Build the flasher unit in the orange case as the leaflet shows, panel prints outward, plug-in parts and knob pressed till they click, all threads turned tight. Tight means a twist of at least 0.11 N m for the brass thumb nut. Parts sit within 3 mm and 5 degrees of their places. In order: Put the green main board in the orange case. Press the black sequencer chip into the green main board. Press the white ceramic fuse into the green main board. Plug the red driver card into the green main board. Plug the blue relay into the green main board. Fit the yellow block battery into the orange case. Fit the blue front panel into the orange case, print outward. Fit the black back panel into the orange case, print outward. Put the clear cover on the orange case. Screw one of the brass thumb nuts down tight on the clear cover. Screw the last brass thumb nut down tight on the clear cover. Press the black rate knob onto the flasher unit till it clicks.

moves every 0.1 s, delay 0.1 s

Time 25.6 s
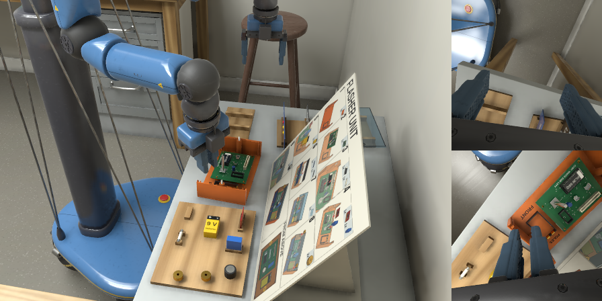C538 R490651418505597523588485546015e432595463 L529646536500600500600500495094e458595569

R481500445511535508500
R482501448510532509500
R483504453510529510500
R487509465508522508500
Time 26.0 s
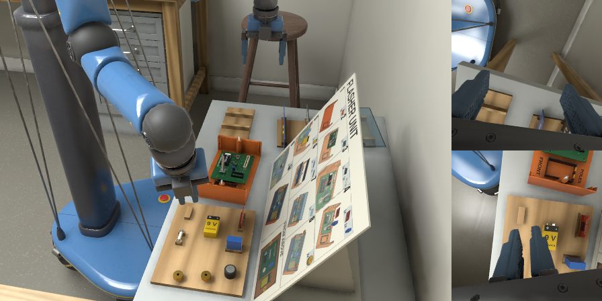C538 R481652396507593537600494496015e439591444 L529646535500600500600500495094e458595569

R491511476505515506500
R496511488502508503500
R499509496
R500505500
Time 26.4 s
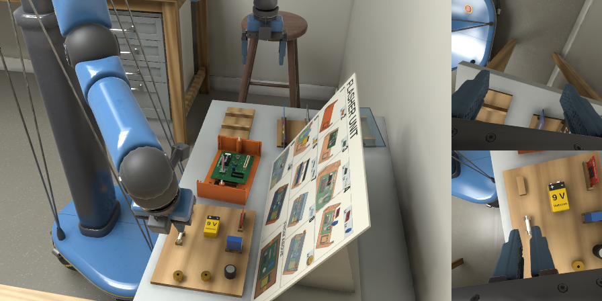C538 R479657389508591541598500481015e441588436 L529646535500600500600500495094e458595569

hold
hold
hold
R500504502
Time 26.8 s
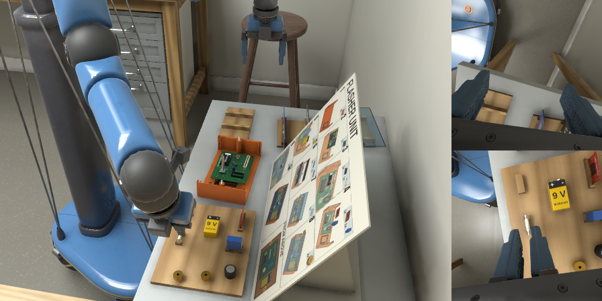C538 R479657389508591540598500481015e441588436 L529646536500600500600500495094e458595569

R501508505
R502512509500499501500
R502516511
R502517510500499500500
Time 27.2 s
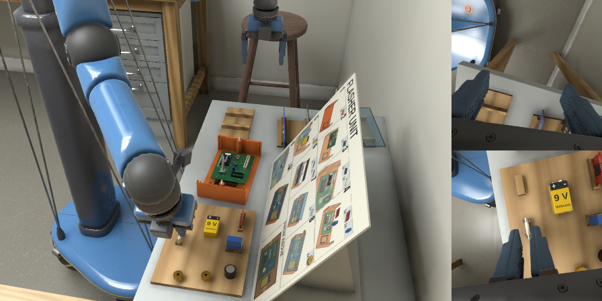C538 R480662391507591540598500482015e441589438 L529646535500600500600500495094e458595569

R502514508
R501509505
R500505503
hold
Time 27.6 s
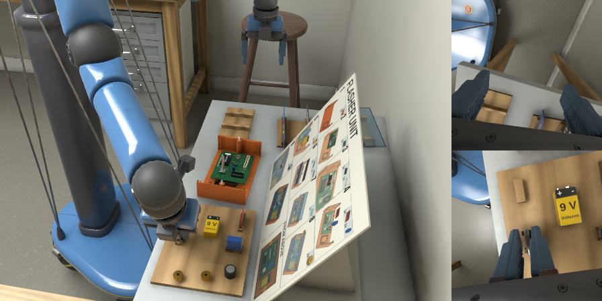C538 R480667394507591540599500483015e441589439 L529646535500600500600500495094e458595569

hold
hold
R500500500500500500485
hold
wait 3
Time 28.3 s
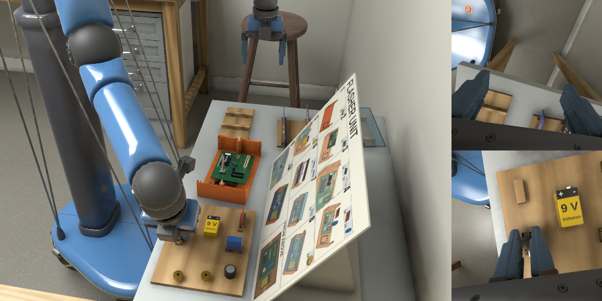C538 R480667395507591540599500483006e441589439 L529646535500600500600500495094e458595569

hold
hold
hold
R500498500
R500495500
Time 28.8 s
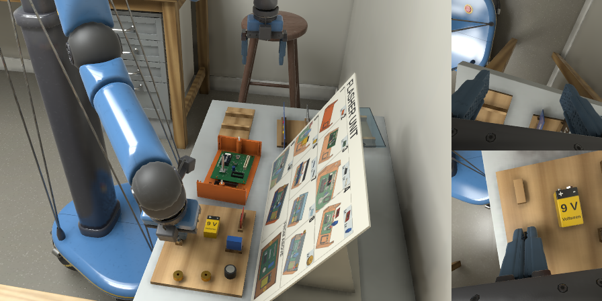C538 R480667395507591540599500483005e441589439 L529646535500600500600500495094e458595569

R500489500
R500481501
R502475505
R505471511
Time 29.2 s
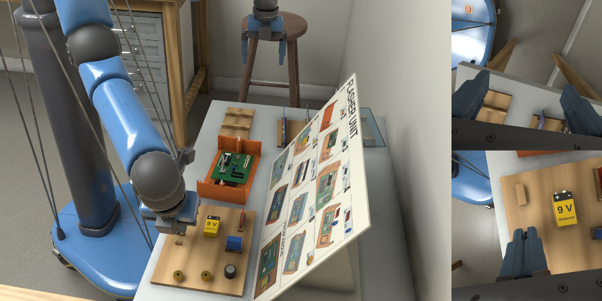C538 R481659395507591540599500483005e440590441 L529646535500600500600500495094e458595569

R510474522
R517483535500501500500
R522491546500502500500
R525496552501503500500
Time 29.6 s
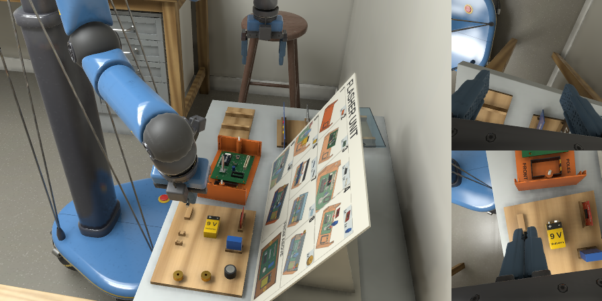C538 R488651410507592539598500481005e438593452 L529646535500600500600500495094e458595569

R527499555
R528500556501502499500
R528501556501503499500
R527501555501503499500
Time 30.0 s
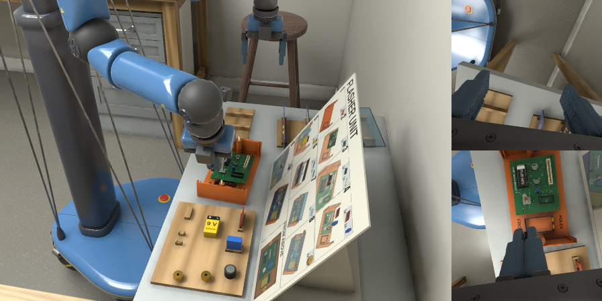C538 R501651437509591539597500477005e434595463 L529646536500600500600500495094e458595569

R524502550
R520505541500502500500
R515506529
R509506516
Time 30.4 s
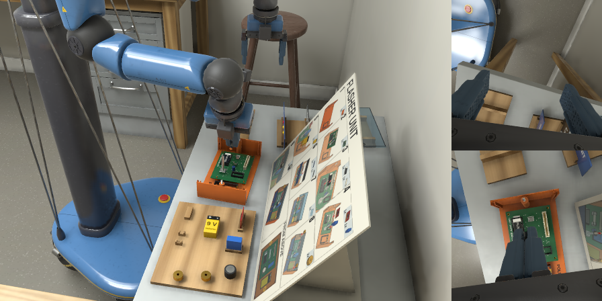C538 R509653453509592539597501476005e432596466 L529646536500600500600500495094e458595569

R504504507501501499500
hold
hold
hold
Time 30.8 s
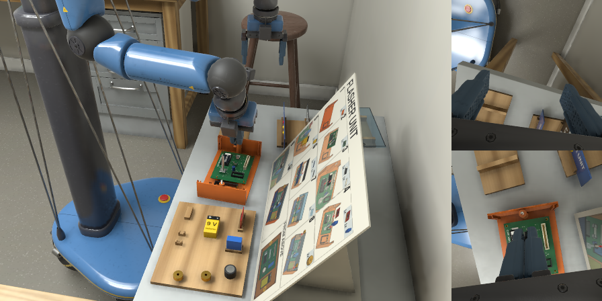C538 R509654454510591540597500475005e432596466 L529646535500600500600500495094e458595569

R500500500
R500502500
R501505500
R501510500
R501516500
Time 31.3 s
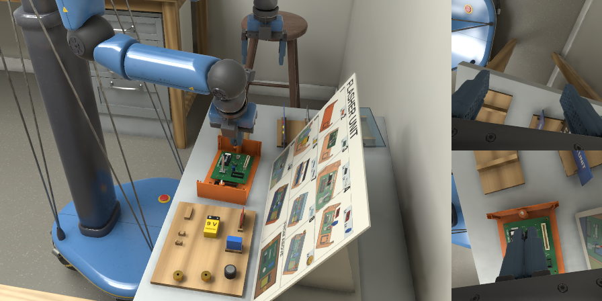C538 R510655454510591540597500475005e432596466 L529646536500600500600500495094e458595569

R501519500
R500518499
R500514499499500500500
R500509500
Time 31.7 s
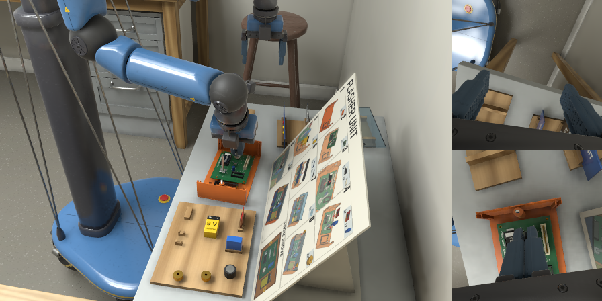C538 R510663454510591540597500475005e434595466 L529646535500600500600500495094e458595569

R500504501
hold
hold
R499501499
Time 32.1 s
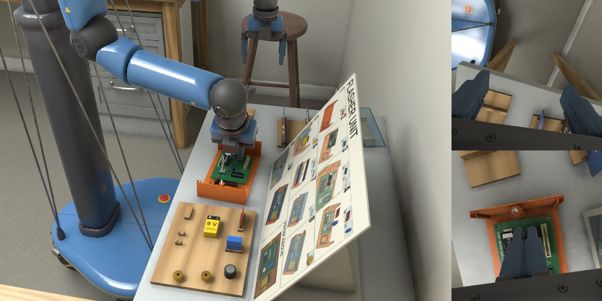C538 R510665454510591539597500475005e434595465 L529646536500600500600500495094e458595569

R499502499501500500500
R499504500
R499505500
R500506500
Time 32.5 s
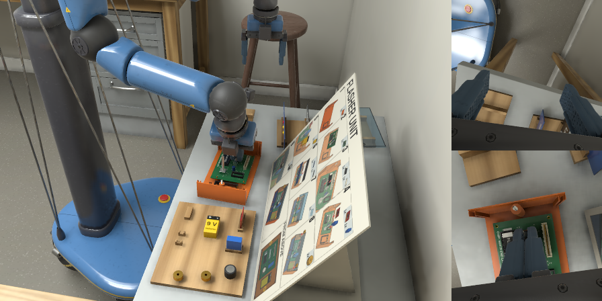C538 R510666454511591540597500475005e434595465 L529646536500600500600500495094e458595569

R500508500
R500509500
R499510500
R499509500
